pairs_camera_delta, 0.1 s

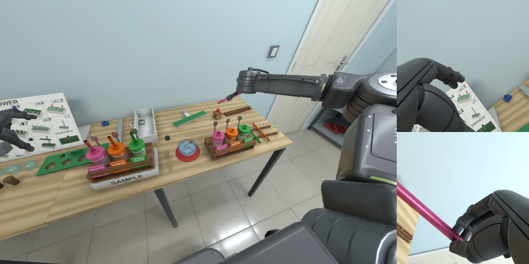R 221 -198 631, 48 28 83, -18 -89 41, 6, tips 12 31 104, 19 49 105, 5 49 105, -9 36 47, -18 35 43. L -470 1 367, -18 29 94, 29 93 -23, 81, tips 13 8 104, 20 -87 105, 5 -87 106, -9 -34 55, -18 -33 50. Base. Head -20 43. Camera 599, 0 -73 -68

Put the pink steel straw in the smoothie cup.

R: position x=-19 y=+6 z=-6 rotation rx=+0.0 ry=-4.3 rz=-12.3 grip=-6 thumb thumb_x=+2 thumb_y=+22 thumb_z=-10 index index_x=-2 index_y=-11 index_z=-4 middle middle_x=+0 middle_y=-11 middle_z=-5 ring ring_x=+0 ring_y=-1 ring_z=+0 little little_x=+1 little_y=-1 little_z=+1 | L: position x=+0 y=+0 z=+0 thumb thumb_x=+0 thumb_y=+0 thumb_z=+0 index index_x=+0 index_y=+1 index_z=+0 middle middle_x=+0 middle_y=+0 middle_z=+0 ring ring_x=+0 ring_y=+0 ring_z=-1 little little_x=+0 little_y=+0 little_z=+0 | base forward=+0 left=+0 turn_left=+0.0 | head pan=+0.2 tilt=+0.0
